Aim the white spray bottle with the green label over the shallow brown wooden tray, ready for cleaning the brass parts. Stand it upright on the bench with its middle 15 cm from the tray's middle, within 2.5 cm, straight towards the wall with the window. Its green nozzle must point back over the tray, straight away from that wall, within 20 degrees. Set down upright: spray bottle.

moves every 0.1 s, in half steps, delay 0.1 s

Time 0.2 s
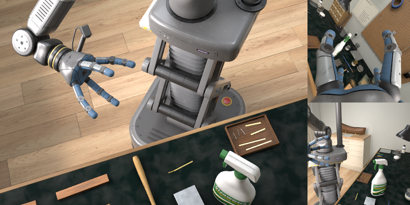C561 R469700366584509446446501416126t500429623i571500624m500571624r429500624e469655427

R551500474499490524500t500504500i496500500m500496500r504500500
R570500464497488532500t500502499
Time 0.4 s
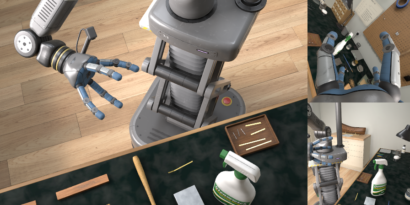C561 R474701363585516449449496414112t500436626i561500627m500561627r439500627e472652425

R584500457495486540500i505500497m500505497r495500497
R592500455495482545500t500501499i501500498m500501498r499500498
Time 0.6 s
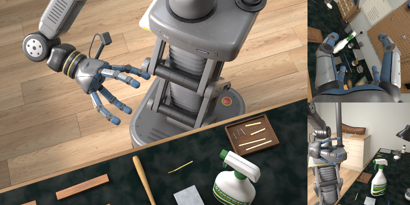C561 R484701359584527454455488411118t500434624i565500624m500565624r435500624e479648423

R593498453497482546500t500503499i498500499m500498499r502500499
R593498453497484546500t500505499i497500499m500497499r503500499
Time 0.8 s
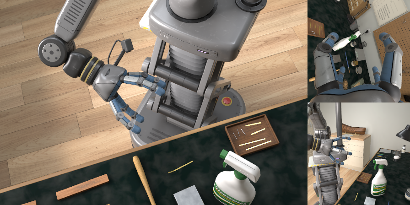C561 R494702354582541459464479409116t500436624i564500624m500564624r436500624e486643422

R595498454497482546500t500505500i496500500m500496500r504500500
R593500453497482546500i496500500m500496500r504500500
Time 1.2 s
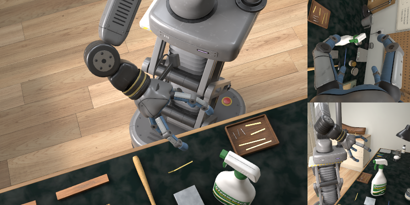C561 R514703343568566468487468406106t500440623i560500623m500560623r440500623e501638419

R590512456495482545500t500507500i496500500m500496500r504500500
R578516461497484541500t500503500i495500500m500495500r505500500
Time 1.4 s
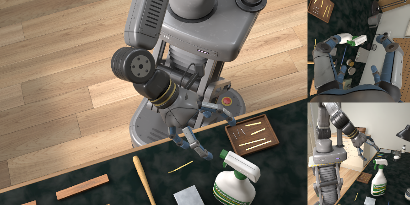C561 R524705338557577471499465406102t500443623i558500623m500558623r442500623e507638417

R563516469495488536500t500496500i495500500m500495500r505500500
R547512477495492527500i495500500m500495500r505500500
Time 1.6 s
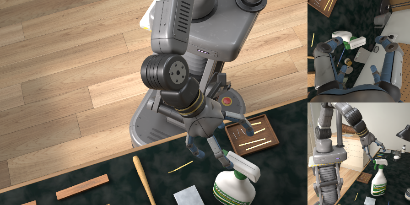C561 R531707334547584473509465407098t500444623i555500623m500555623r445500623e512639415

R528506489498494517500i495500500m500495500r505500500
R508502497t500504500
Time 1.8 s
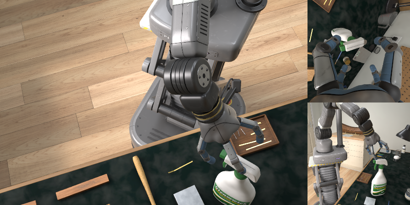C561 R535709332542587473514465407099t500440623i552500623m500552623r448500623e515640414

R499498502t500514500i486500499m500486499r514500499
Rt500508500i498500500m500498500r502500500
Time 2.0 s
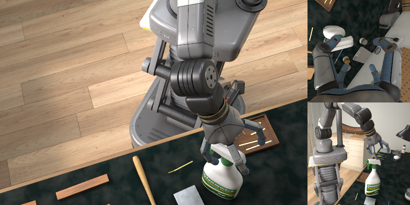C561 R535709332542587473514465407091t500445623i549500623m500549623r451500623e515640414

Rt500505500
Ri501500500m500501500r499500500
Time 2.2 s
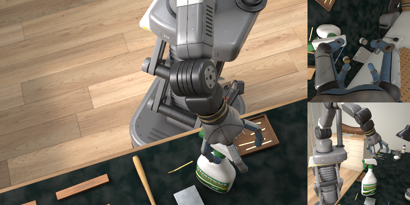C561 R535709332542587473514465407084t500449623i546500623m500546623r454500623e515640414

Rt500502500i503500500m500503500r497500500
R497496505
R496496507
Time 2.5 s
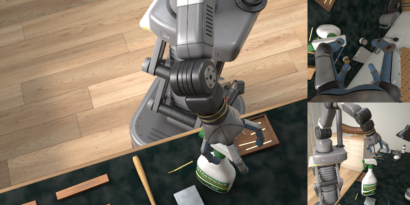C561 R535709332542587473514465407084t500450623i547500623m500547623r453500623e515640414

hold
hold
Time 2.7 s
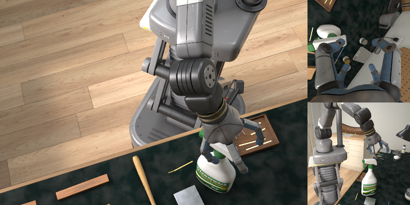C561 R535709333542587473514465407085t500451623i549500623m500549623r451500623e515639414

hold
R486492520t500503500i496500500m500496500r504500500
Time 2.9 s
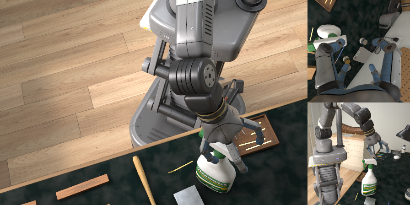C561 R535709333542587473514465407085t500451623i549500623m500549623r451500623e515639414

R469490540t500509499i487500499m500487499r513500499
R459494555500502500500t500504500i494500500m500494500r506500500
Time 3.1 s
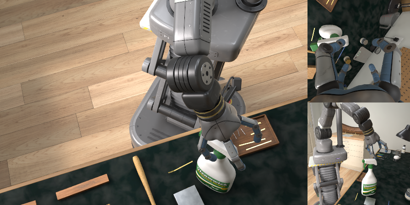C561 R532708336542587473514465407078t500454623i545500623m500545623r455500623e513637417

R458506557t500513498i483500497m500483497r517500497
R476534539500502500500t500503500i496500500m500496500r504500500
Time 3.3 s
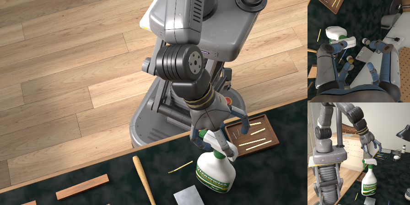C561 R527708342542587473513465407068t500458623i540500623m500540623r460500623e512635422

R496558516t500510499i486500498m500486498r514500498
R509564500t500499500i504500501m500503501r497500501
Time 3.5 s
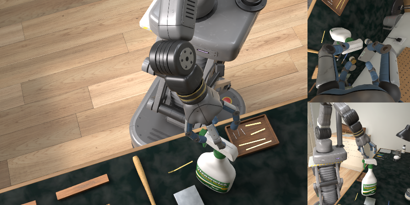C561 R526715344541587472512465407059t500463623i534500622m500534622r466500622e512635421

R513554493t500500501i501500501m500501501r499500501
R512538495t500500501
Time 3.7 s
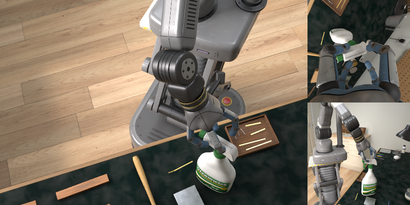C561 R528721343541587473512465407058t500463623i534500622m500534622r466500622e512637418

R507524499
R504510502
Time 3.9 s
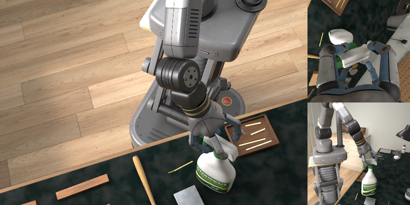C561 R529724342541587473512465407058t500464623i535500623m500535623r465500623e512638416

hold
hold
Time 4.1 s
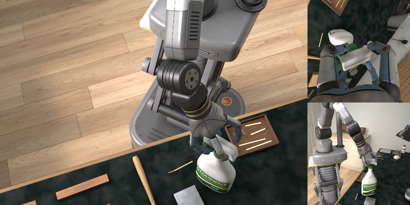C561 R529725342541587473512465407057t500465623i535500623m500535623r465500623e512638416

Rt500505500i495500500m500495500r505500500
hold
Rt500505500
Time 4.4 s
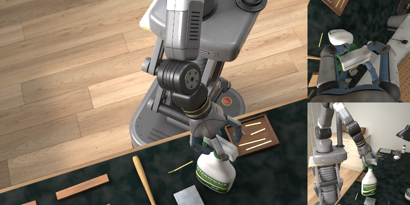C561 R529725342541587473512465407054t500467623i533500623m500533623r467500623e512638416

Rt500505500i495500500m500495500r505500500
Rt500505500i495500500m500495500r505500500
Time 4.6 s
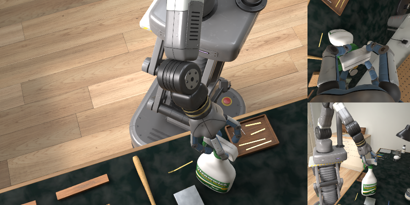C561 R529725342541587473512465407048t500470623i531500623m500531623r469500623e512638416

Rt500505500
Rt500505500i495500500m500495500r505500500
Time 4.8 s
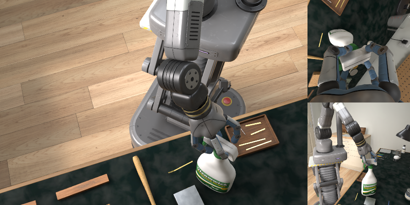C561 R529725342541587473512465407042t500473623i528500623m500528623r472500623e512638416

Rt500505500i495500500m500495500r505500500
Rt500501500
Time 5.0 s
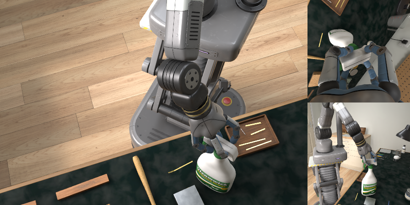C561 R529725342541587473512465407038t500475624i526500623m500526623r474500623e512638416

Ri495500500m500501500r499500500
Rt500510496i488500495m500487495r513500495
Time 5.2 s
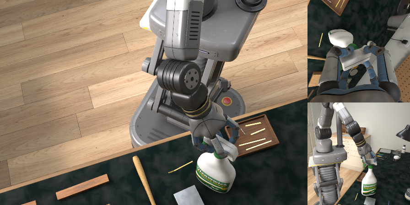C561 R529725342541587473512465407038t500475624i524500624m500526623r475500623e512638416

Rt500520490i476500487m500474487r525500487
Rt500526486i467500479m500465479r534500479
R496488503i469500480
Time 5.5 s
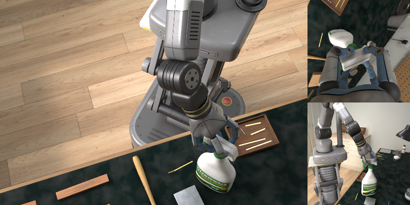C561 R529725342541587473512465407032t500478623i522500622m500523623r477500622e512638416

R496476503m500468480
R498460504498502499500
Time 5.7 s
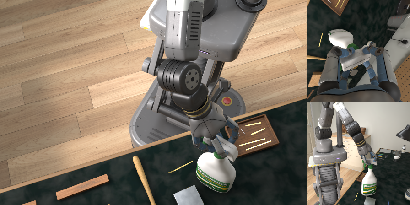C561 R529724342541587473512465407031t500479622i522500622m500523622r478500622e512638417

R499454506498506499500
R497452510500514500500
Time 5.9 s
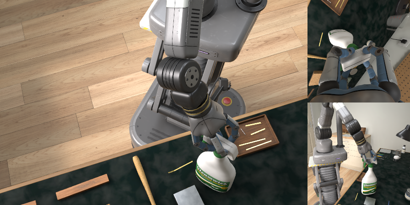C561 R529720342541587472511465407031t500479622i522500622m500523622r478500622e513636419

R496460512500518500500
R497476510500514500500
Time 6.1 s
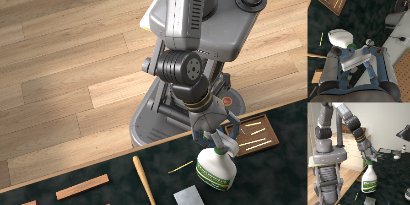C561 R529716343539587470505465407031t500479622i522500622m500523622r478500622e513634422

hold
R499492502
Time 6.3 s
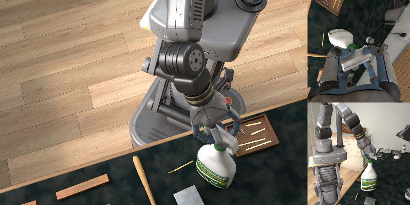C561 R528715344538587468501465406031t500479622i522500622m500523622r478500622e513634423

hold
R499492506498502499500
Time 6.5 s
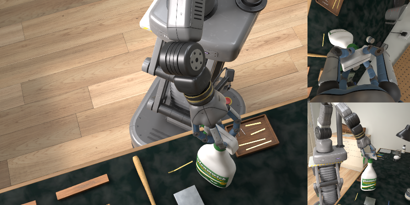C561 R529715343538587468501465406031t500479622i522500622m500523622r478500622e513634423

R497492510498510499500
R498492513500520500500
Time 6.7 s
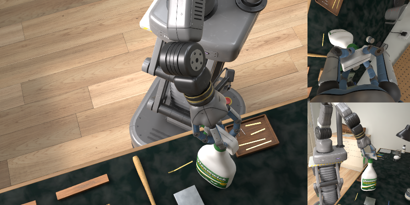C561 R529715343538587467500465406031t500479622i522500622m500523622r478500622e514633424

R496494516500534500500
R496494521500546500500
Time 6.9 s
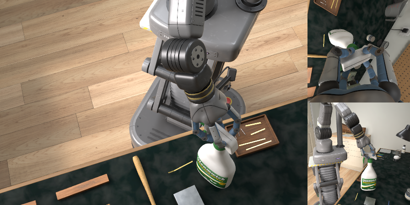C561 R528715344534587464491465407031t500479622i522500622m500523622r478500622e515632427

R495494522500552500500
R497494523499554502500
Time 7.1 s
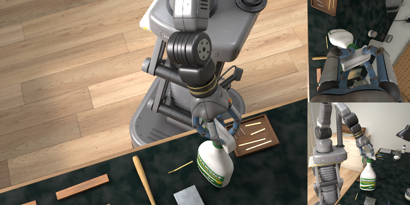C561 R528715346527587458474465410031t500479622i522500622m500523622r478500622e516630431

R495492522499550502500
R495492518500544500500
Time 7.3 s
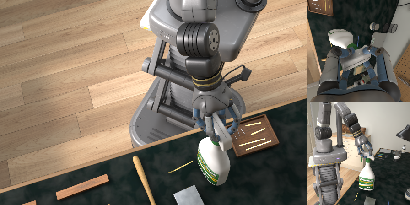C561 R527715348517587454457464417031t500479622i522500622m500523622r478500622e517629434

R496494516500540500500
R496494516500538500500
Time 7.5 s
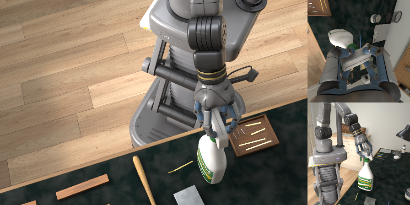C561 R527715349510587452445465425031t500479622i522500622m500523622r478500622e518628436

R496494516500536500500
R496492516500536500500
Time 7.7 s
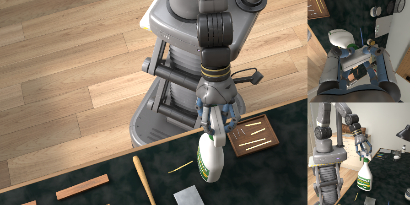C561 R527715351503587451435464433031t500479622i522500622m500523622r478500622e519628437

R496492516500536500500
R496494516500540500500
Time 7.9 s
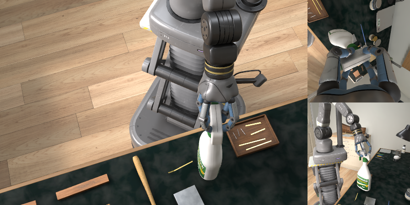C561 R526715352497587451427465442031t500479622i522500622m500523622r478500622e520628438

R497494519500546500500
R497492519497552501500
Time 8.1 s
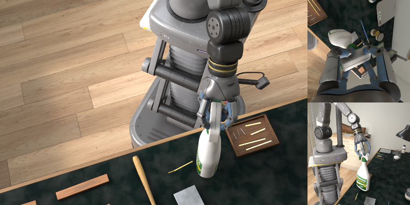C561 R526715353490587452419465453031t500479622i522500622m500523622r478500622e521628438

R496492521497558501500
R495492522498562499500
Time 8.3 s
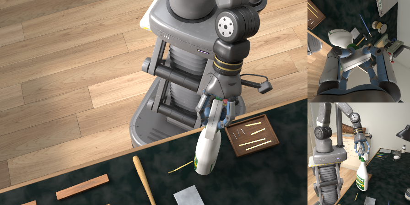C561 R525715355480587455411464471031t500479622i522500622m500523622r478500622e522628437

R495494522500562500500
R495496522500562500500
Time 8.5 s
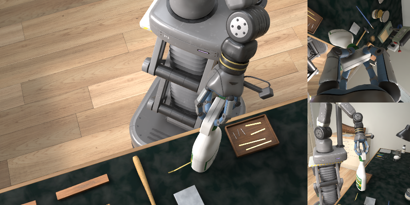C561 R525715357470587460407464492031t500479622i522500622m500523622r478500622e524629435

R496502521500560500500
R496510521500558500500
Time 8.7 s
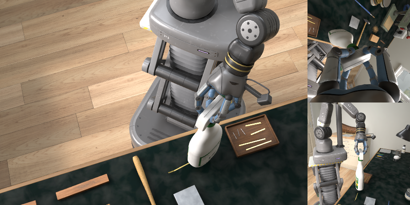C561 R524715360462587469408464513031t500479622i522500622m500523622r478500622e526630432

R497518519498552499500
R498522517498544499500t500522487m499468479
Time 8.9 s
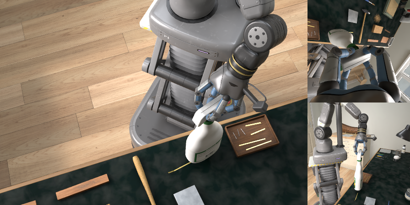C561 R524717362456587477412464533031t500479622i522500622m500523622r478500622e528632429

R498522513500530500500
R498522508500518500500
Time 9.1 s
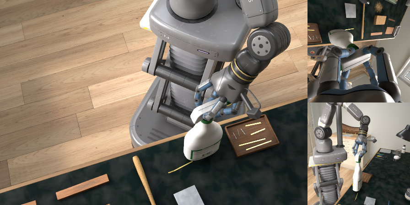C561 R523721363453587484418465546031t500479622i522500622m500523622r478500622e529633426

R499518506500510500500
R500510504
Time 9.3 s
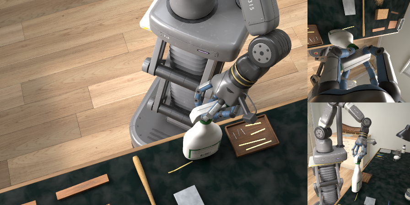C561 R523724363453587487421465550031t500479622i522500622m500523622r478500622e530634424

R500502504
hold
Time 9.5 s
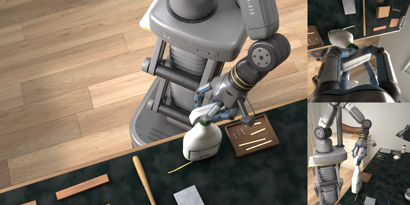C561 R523725364452587487421464551031t500479622i522500622m500523622r478500622e530635423

hold
hold
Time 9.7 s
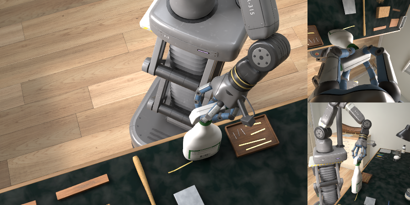C561 R523725364452587487421464551031t500479622i522500622m500523622r478500622e530635423

R499500502t500512495i483500492m499482492r518500492
Rt500499500i499500500m500499500r501500500
Rt500498500i502500500m500502500r498500500
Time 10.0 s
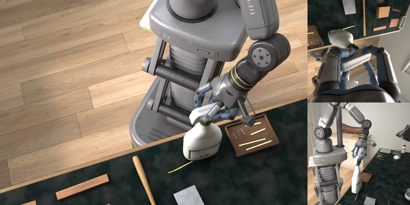C561 R523725364452587487421464551033t500478623i522500622m500523623r477500622e530635423

Rt500496500i504500500m500504500r496500500
Rt500490500i510500500m500510500r490500500
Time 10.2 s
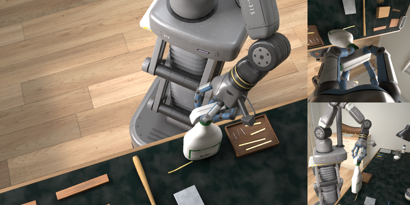C561 R523725364452587487421465550036t500476623i524500622m500525623r475500623e530635423

Rt500482500i519500500m500518500r482500500
Ri516500500r483500500
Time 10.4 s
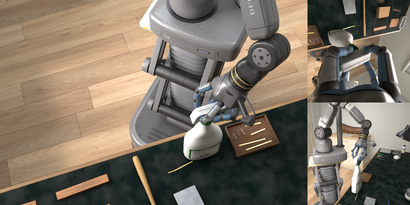C561 R523725364452587487421465550052t500468623i531500623m500532623r468500623e530635423

Rt500492500i509500500r490500500
R498498504m500503500r498500500
